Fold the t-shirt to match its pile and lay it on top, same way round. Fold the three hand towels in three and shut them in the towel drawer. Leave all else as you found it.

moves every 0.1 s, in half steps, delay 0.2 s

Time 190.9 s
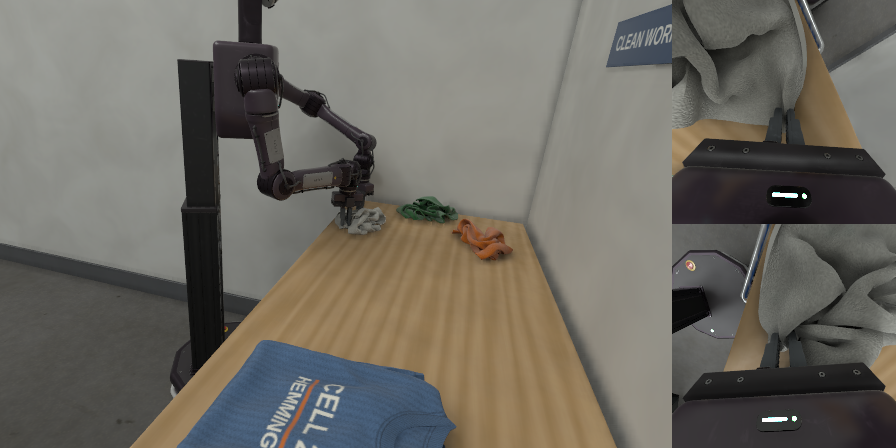C521 R519642618501600500597499525012e461584550 L535643665501600500442501581005e479538697

R496506495500500500497
hold
R497506498499500502497
hold
hold
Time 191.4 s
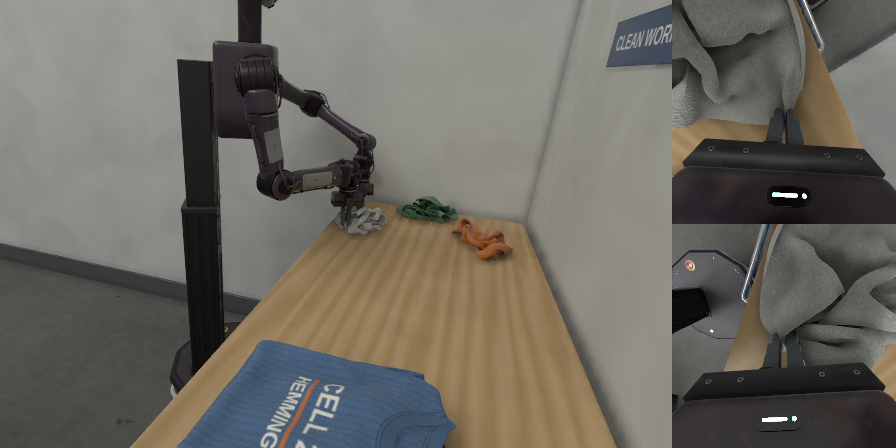C521 R519642618501600500597499525007e460584549 L535643665501600500442501581004e479538697

hold
R500496490500500500500 L497494498500496500500
R503486485500500497500 L496482495500490497500
R507474480499502494500 L496468492498486496500
R509462477499502494497 L495458489498484496500
R511460474497502493500 L496456488499484494500
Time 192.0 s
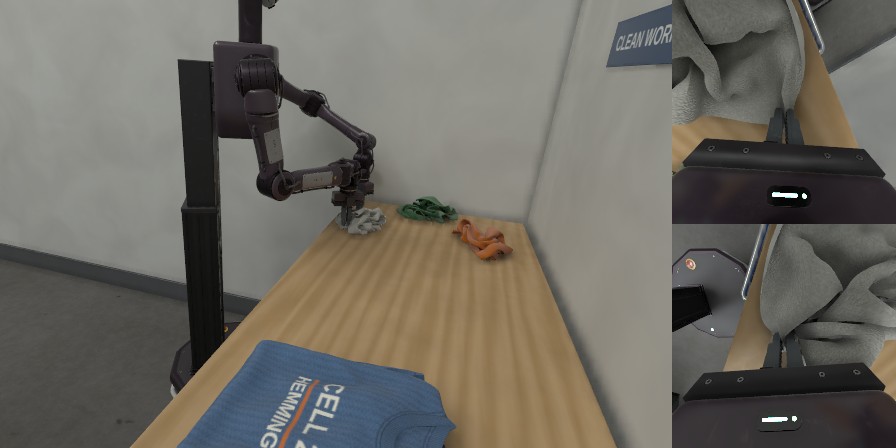C521 R520641617501600500597499525006e460585549 L535642664502600499439501579004e478537698

R512462472497502493500 L498460486497484493500
R514464473499504494500 L498464486497482493500
R514466473500504493500 L498464486496478495500
R514468473500502493500 L496464485497476493500
R514468470503500492500 L496466485497474493500
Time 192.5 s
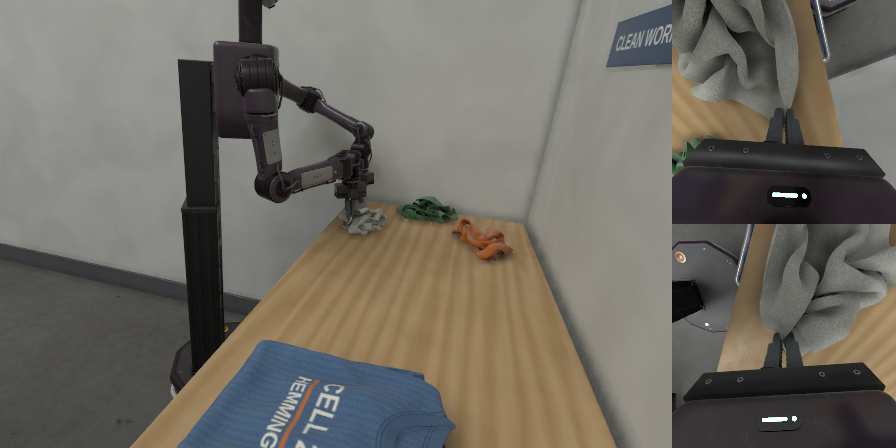C521 R523630610507600498597494523005e459585545 L535631662507600498427507569004e474534703

R515466472503500492500 L495466482496472492500
R516468470501502491500 L497466480496472492500
R516470470503502492500 L495468479496474492500
R516470470503502492500 L496468478499474492500
R516470470503502492500 L496470478497472493500
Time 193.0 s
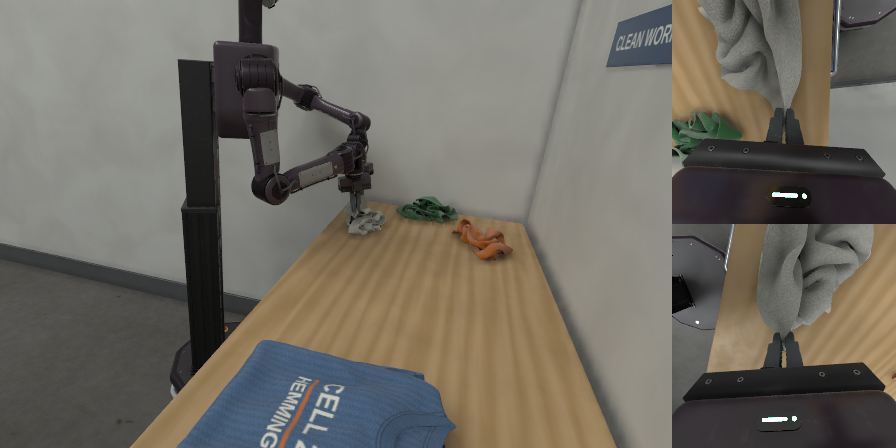C521 R528621603514599500597486521005e458586541 L534621658515599497414514548004e471533706

R519470467501502491500 L497468476496472492500
R519470467501500491500 L496470478496472492500
R518472468504500491500 L496470475496472492500
R518472468504502491500 L496472475499474492500e515490493
R520472465503502492500 L495472472499474492500e520482492
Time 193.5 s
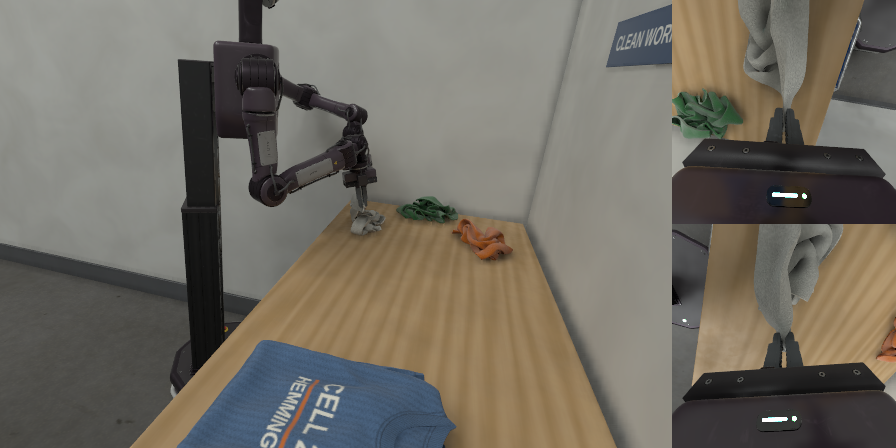C521 R533613594522598502596478520005e456586538 L534613652522597499405522524004e470532706

R521474463503502492500 L495472472496472492500e520478492
R520476465503502492500 L495474472496472492500e524478487
R519478467501500491500 L495476472497474493500e528476485
R518478471503500492500 L496480475497476493500e527478482
R516482474502502494500 L495484479499480494500e524482483
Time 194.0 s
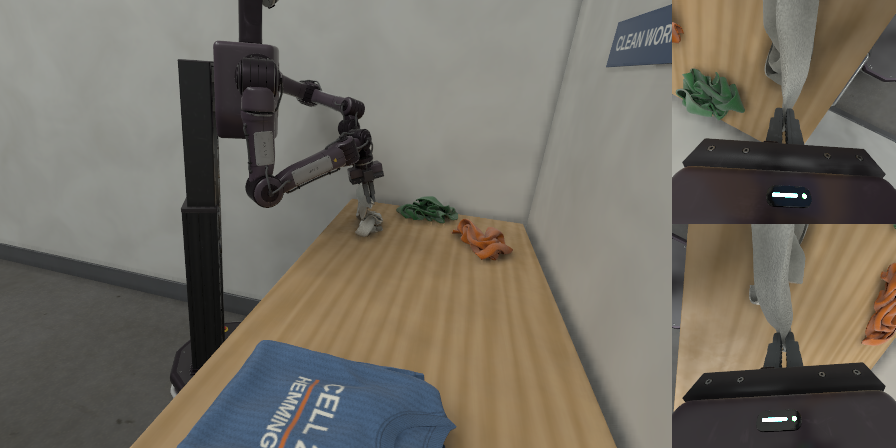C521 R539606585529596505594471518005e453586537 L533606645530595503405530498004e475528704

R511488481501502496500 L496488485498486496500e516486487
R505494489 L497492490e509492491
hold
hold
hold
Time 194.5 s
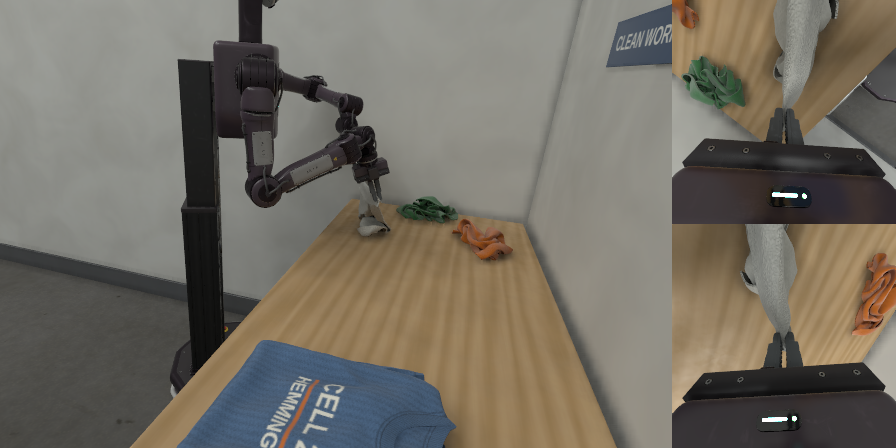C521 R543602580533594506593466517005e453586537 L532602640533594506407533484004e480523701

hold
hold
hold
L497500498500498500500
hold
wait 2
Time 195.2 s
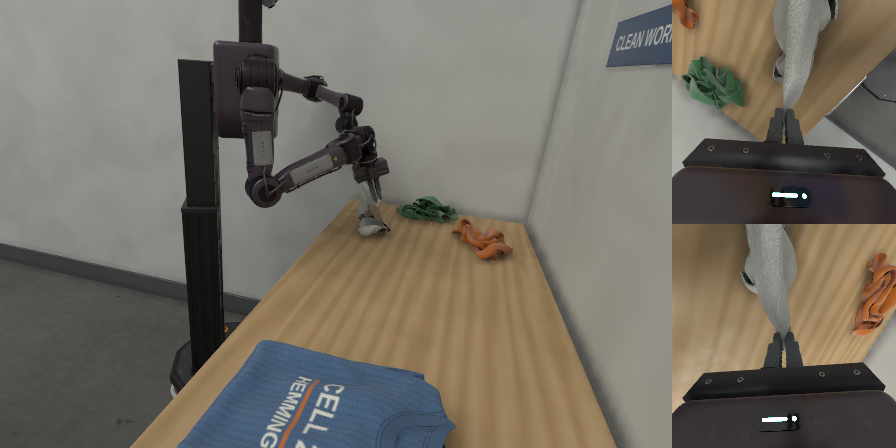C521 R543602580533594506593466517005e453586537 L532602640533594506407533483004e480523701

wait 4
R497494498 L498494499
R497482498e500484503 L498482499e500484500
R498468499e502468501 L498468499e500468500
R498456499e503460502 L497456498e500458500
R498446499e504460508 L497446498e500456500
R498450499e505458506 L498450499e500456500
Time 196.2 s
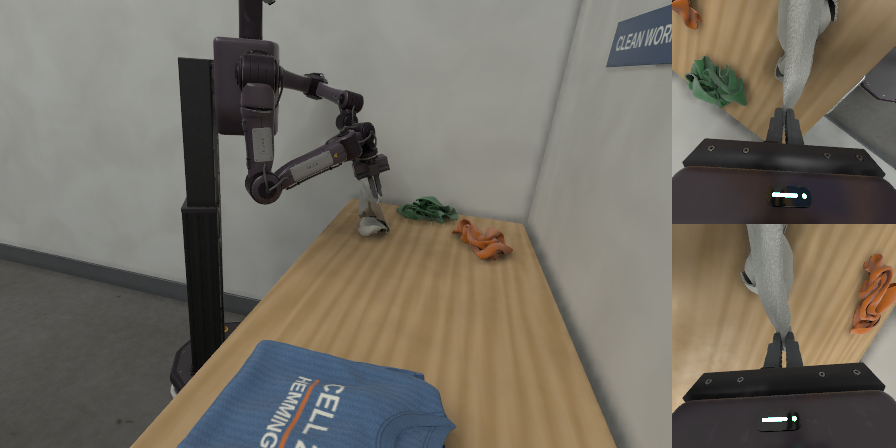C521 R543598580533594506593466517005e453583537 L532598640533594506407533483004e480519701

R498456499e503458502 L497458500e500458500
R498458499e503458500 L498458499e500460500
R498456499e502458501 L498456499e501460498
R498456499e502458501 L498456499e501458498
R497458498e503458500 L498458499e500458500
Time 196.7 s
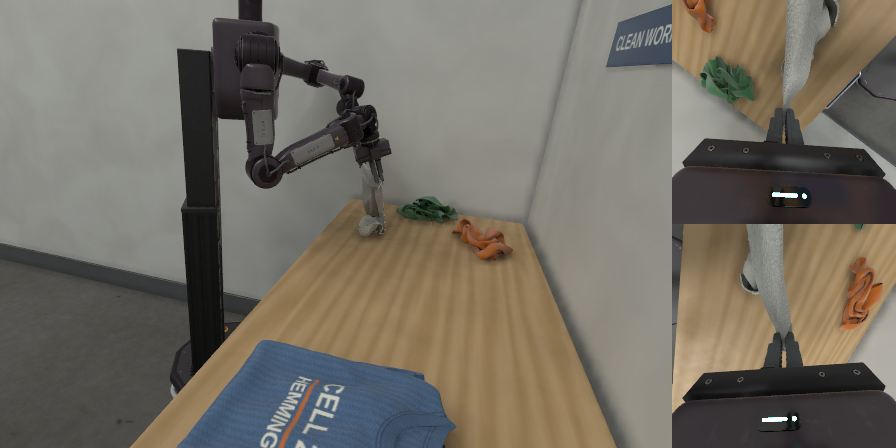C521 R543585580533594506593466517005e453571538 L532585640533594506407533483004e480507701

R497462498e501460498 L498462499e500462500
R498472499e500460493 L498472499e500466500
Re501478496 L497486498
L497496498
hold
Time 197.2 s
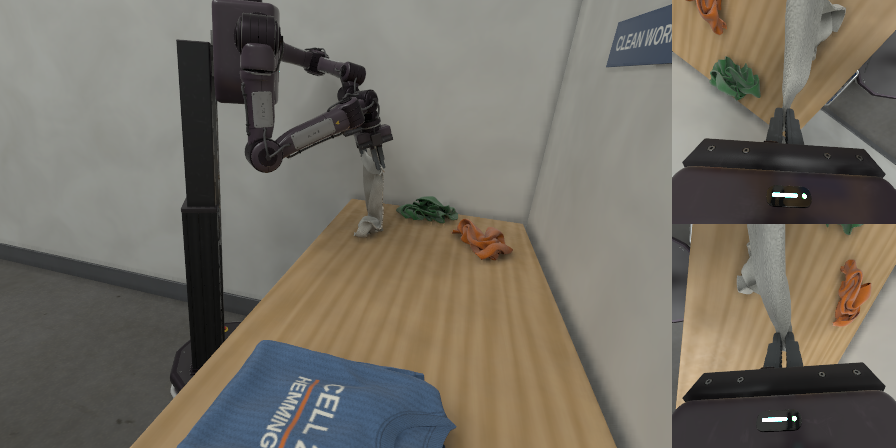C521 R543575580533594506593466517005e453559538 L532575640533594506407533483004e480496701

hold
hold
hold
E498500
E481503
